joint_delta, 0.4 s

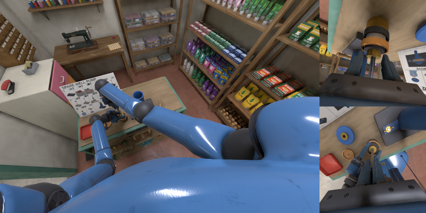R joints -40 58 33 0 -90 -135, 576 195 233, 0 0 -100, -10 -100 0, 9. L joints 14 9 81 42 -74 -72, 577 193 109, 44 -56 -71, 78 62 0, 46. Torso joints 820. Base. Camera 97 -16 901, 51 -13 -85, -24 -97 0

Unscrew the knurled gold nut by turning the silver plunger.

R500502496500502500491 L500501497500501499454 B500500500
